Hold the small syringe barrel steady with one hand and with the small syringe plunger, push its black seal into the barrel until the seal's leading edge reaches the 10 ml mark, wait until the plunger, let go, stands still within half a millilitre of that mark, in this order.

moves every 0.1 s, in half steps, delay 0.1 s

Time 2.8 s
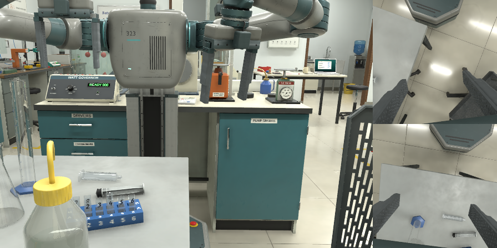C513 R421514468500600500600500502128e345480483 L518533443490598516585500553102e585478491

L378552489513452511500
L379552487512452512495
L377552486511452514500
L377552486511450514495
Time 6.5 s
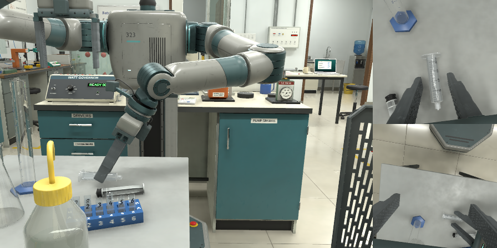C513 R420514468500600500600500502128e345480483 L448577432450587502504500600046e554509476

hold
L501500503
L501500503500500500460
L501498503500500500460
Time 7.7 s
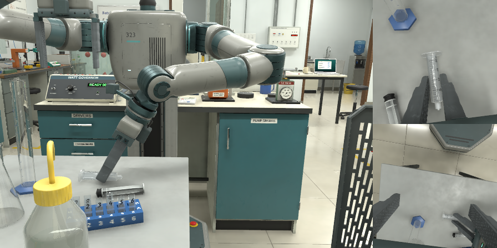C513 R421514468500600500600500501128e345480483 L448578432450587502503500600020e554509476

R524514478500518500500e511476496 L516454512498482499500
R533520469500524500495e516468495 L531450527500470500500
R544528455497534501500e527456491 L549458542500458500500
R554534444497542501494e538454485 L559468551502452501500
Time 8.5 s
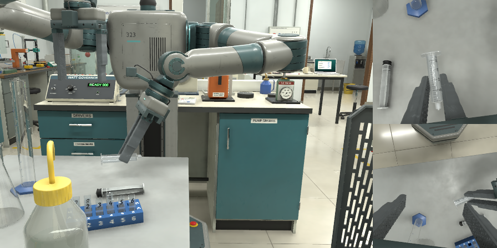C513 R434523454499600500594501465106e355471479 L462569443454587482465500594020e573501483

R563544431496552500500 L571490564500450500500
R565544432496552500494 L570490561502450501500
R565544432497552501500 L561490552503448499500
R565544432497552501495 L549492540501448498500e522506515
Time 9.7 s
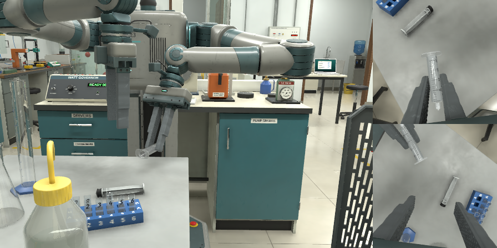C513 R462542423497600500542501409073e389479468 L477567454479587456410500543020e577505486

R548588448497540501500 L504498500498448499500
R534608463497528501500 L506498501500450500500e447512476
R518610482 L504498500500456500500
R508592493 L504498502501466498500
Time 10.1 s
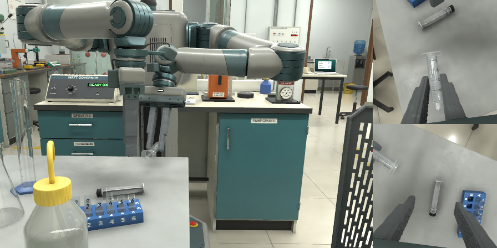C513 R469556415496600501522501403073e403486467 L478567454491587452402500518020e569508482

R502560501
hold
L499498502498496499500
hold
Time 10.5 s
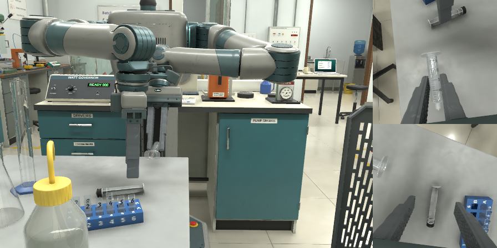C513 R470565414496600500521501402073e405493467 L479567454497588452400501506020e565509480

L499498502
L499498502500500500500
hold
hold
R498496504
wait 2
R497518505498500499486
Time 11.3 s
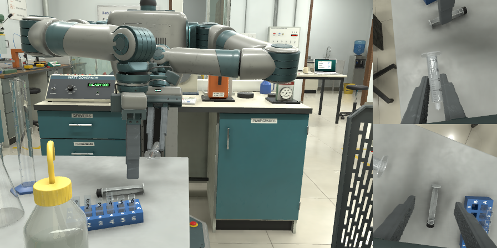C513 R470566414496600500521501402073e405493467 L479567454498587451400501506020e565509480

R497538505498500499473
R496560505
R496564505499498497494
R496556503
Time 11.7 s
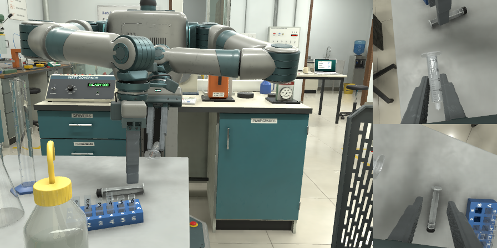C513 R469571415496600499521500402040e404495467 L479567454498587451400501506020e565509480

R497544505
R498528504
R498518504
hold
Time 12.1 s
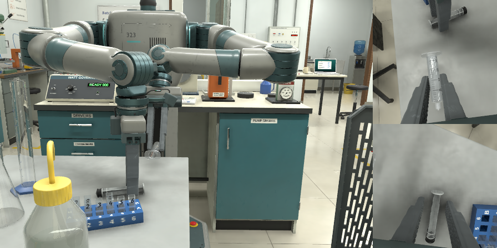C513 R469578415498600499521500402040e403500467 L479567454498587451400501506020e565509480

hold
hold
R499498502500500500460
hold
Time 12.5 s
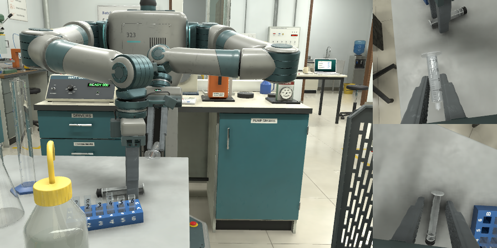C513 R469579415498600499521500402025e403501467 L479567454498587451400501506020e565509480

hold
hold
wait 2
R498478504500508500500
R498460504500516500500
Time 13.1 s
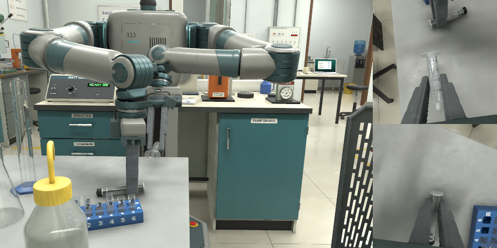C513 R469579415497600499521500402012e404501467 L479567454498587451400501506020e565509480

R499450502500530500500
R501454503500540500500
R504466502499548502500
R506478501499552502500
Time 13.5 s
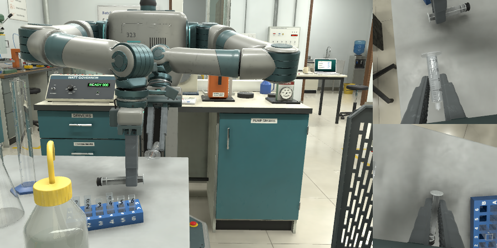C513 R469573415497600500507500400012e403498467 L479567454498587451400501506020e565509480

R508486502501554503500
R508492502500554500500
R507492504500554500500
R505494503500554500500
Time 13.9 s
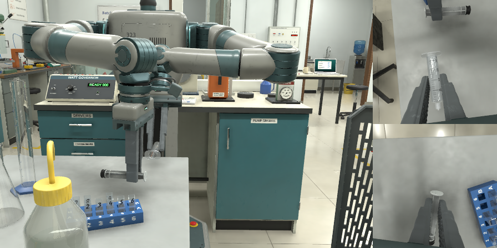C513 R471571415496600501475500403012e406496467 L479567454498587451400501506020e565509480

R505494503500554500500
R507494504501554503500
R507494504501554503500
R507494504501554503500
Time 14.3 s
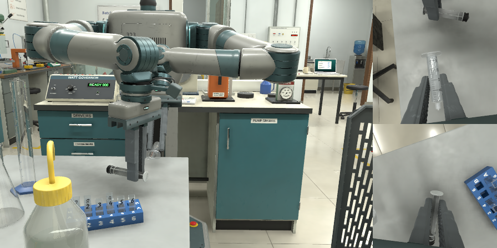C513 R472570415496600502452500412012e407496467 L479567454498587451400501506020e565509480

R508494502500552500500
R508494502500552500500
R506494501500554500500
R507494504500554500500
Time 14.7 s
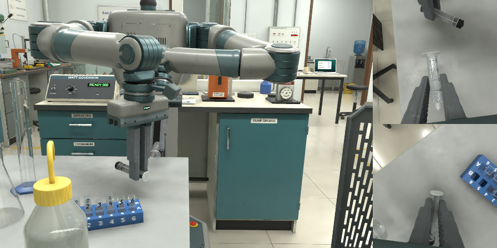C513 R473570415496600503430500429012e410496467 L479567454498587451400501506020e565509480

R507494504500554500500
R507494504500554500500
R507494504500554500500
R508494502502554501500
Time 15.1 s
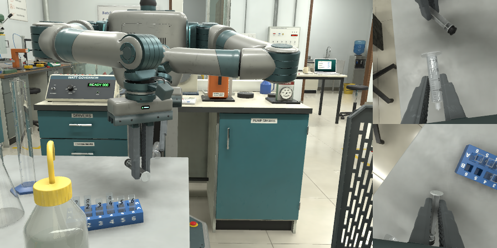C513 R474569415497600505412500452012e411496467 L479567454498587451400501506020e565509480

R508494502502554501500
R507494504502552501500
R506494505500554500500
R506494510500552500500
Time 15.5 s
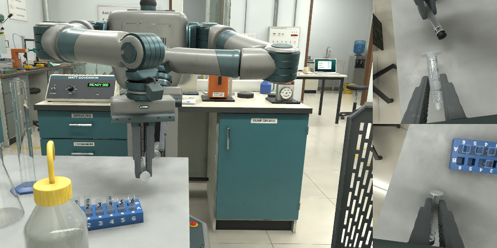C513 R476569415498600506402500478012e413496467 L479567454498587451400501506020e565509480

R505494516500544500500
R504494524500534500500
R502496528500522500500
R501496530500514500500
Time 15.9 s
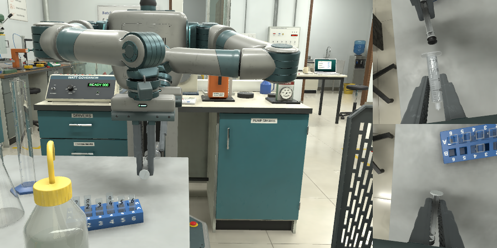C513 R477568417500600506400500501012e412496467 L479567454498587451400500506020e565509480

hold
hold
R499498506501502498500
hold
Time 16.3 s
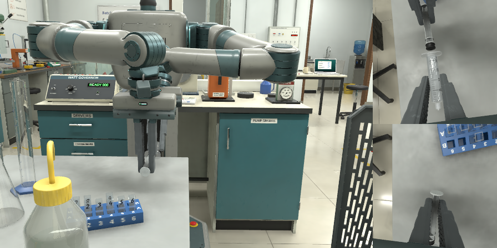C513 R477568420500600506400500505012e409496467 L479567454498587451400501506020e565509480

hold
hold
R499500506
R497500510499502502500
R497500514
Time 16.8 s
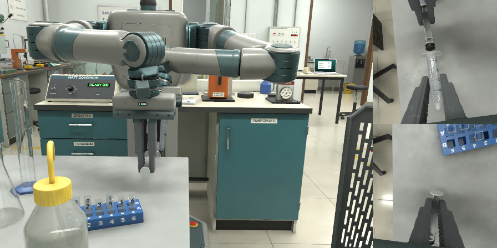C513 R477568420501600506400500505012e409496467 L479567454498587451400501506020e565509480

R498500517
R499498520
R500498522
R499498524
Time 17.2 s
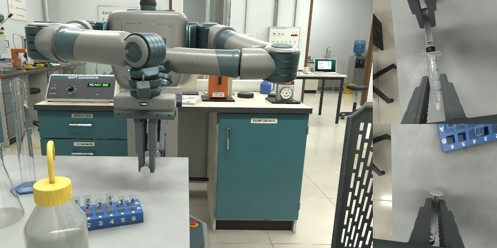C513 R477568422500600506400499506012e407496467 L479567454498587451400500506020e565509480

R500498527
R500498531501500498500
R500498536
R503498539
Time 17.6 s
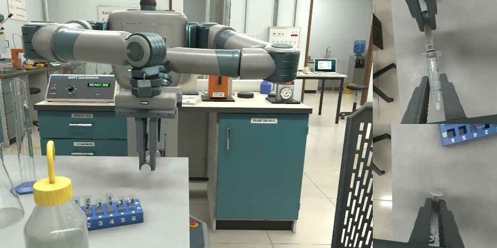C513 R477568425500600505400500507012e405496467 L479567455498588452400501506020e565509480

R503498539
R501498538
R501498534
R500498531
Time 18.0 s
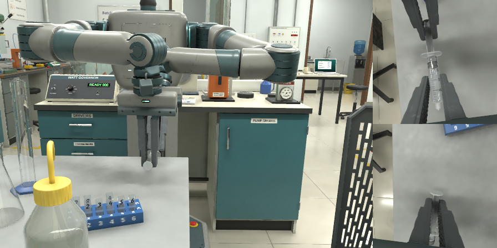C513 R478568430500600506400500506012e402496467 L479567454498588452400501506020e565509480

R499498529
R499498524
R499498520
R500498513
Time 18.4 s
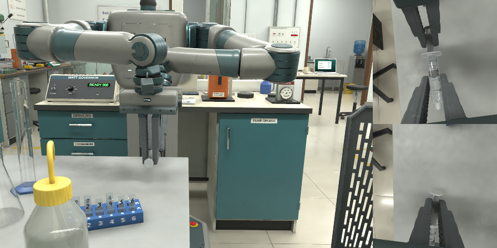C513 R478568434500600506400500506012e401496467 L479567454498588452400501506020e565509480

R499498511
hold
hold
hold
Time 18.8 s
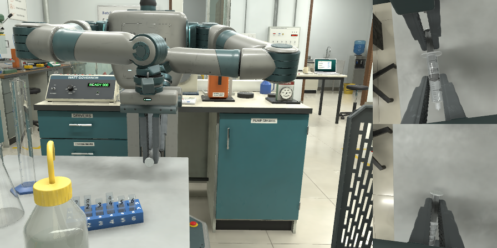C513 R478568435500600506400500506012e400497467 L479567454498588452400501506020e565509480

hold
R500498504500500500528
hold
hold
hold
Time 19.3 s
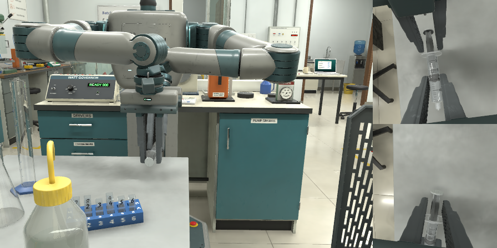C513 R478568436500600506400500506040e400497467 L479567454498587451400500506020e565509480

R498492495
R498482486
R497464470500500500504
R496448454
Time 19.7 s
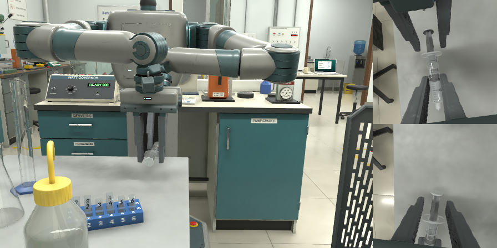C513 R478567435500600506400500506044e400496467 L479567454498587451400501506020e565509480

R495438437500500500511
R494434426
R493442428498500499505
R494452439
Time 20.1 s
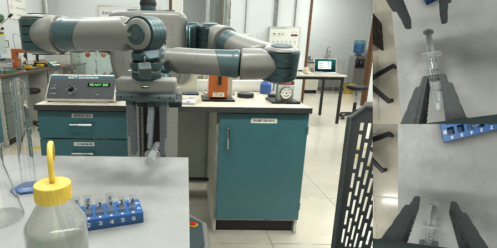C513 R478559425500600507400500506060e404492467 L479567454498587451400501506020e564509480

R494466457
R496480476
hold
R497494496
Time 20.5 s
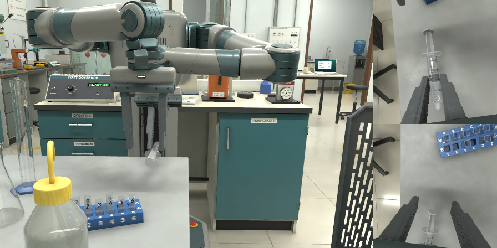C513 R477554418501600506400500506060e409488467 L479567454498587451400501506020e564509480

hold
hold
hold
hold
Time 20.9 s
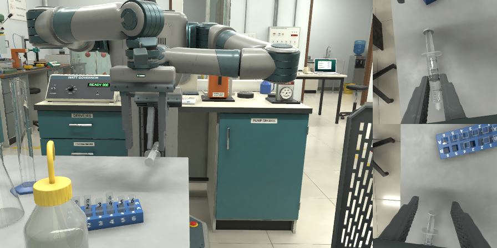C513 R477554418501600506400500506060e409488467 L479567454498587451400501506020e565509480

hold
hold
hold
hold
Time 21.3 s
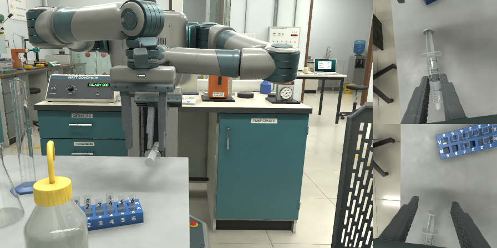C513 R477554418501600506400500506060e409488467 L479567454498587451400501506020e565509480

hold
hold
hold
hold
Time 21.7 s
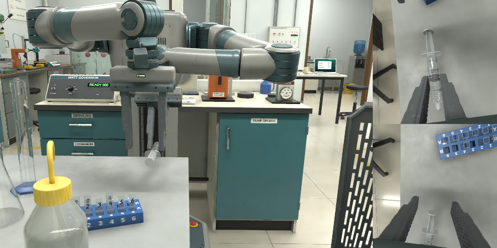C513 R477554418501600506400500506060e409488467 L479567454498587451400501506020e565509480

hold
hold
hold
hold
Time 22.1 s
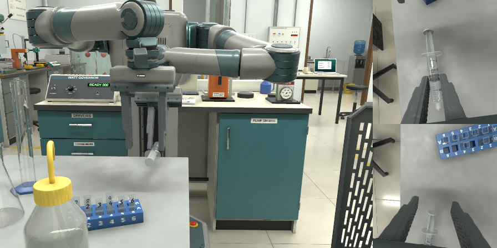C513 R477554418501600506400500506060e409488467 L479567454498587451400501506020e565509480

hold
hold
hold
hold
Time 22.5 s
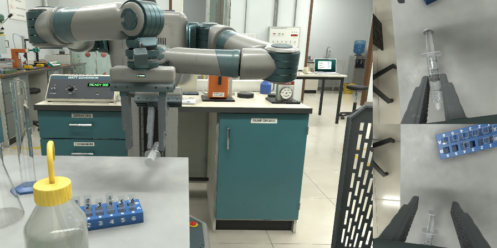C513 R477554418501600506400500506060e409488467 L479567454498587451400501506020e565509480

hold
hold
hold
L495502488
